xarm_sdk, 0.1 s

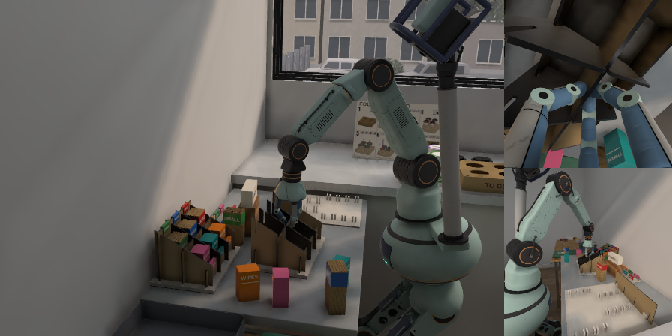R 401 188 106, 1 -1 -100, -96 27 -2, 0, tips 0 -10 146, 5 5 146, -6 5 145. Base. Camera 451 1712 750, 4 -96 -29, -100 -5 1
arm.set_servo_cartesian([401.1, 188.0, 106.1, -179.0, -0.5, -105.5])
arm.set_gripper_position(1)
arm.move_thumb(0.0, -10.0, 146.3)
arm.move_index(5.0, 4.7, 146.1)
arm.move_middle(-5.7, 4.7, 145.2)
base.move(0.0, 0.0, 0.0)

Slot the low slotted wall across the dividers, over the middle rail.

arm.set_servo_cartesian([401.0, 187.9, 104.9, -179.1, -0.6, -105.5])
arm.set_gripper_position(25)
arm.move_thumb(0.0, -13.1, 146.3)
arm.move_index(7.6, 6.2, 146.2)
arm.move_middle(-8.3, 6.3, 145.3)
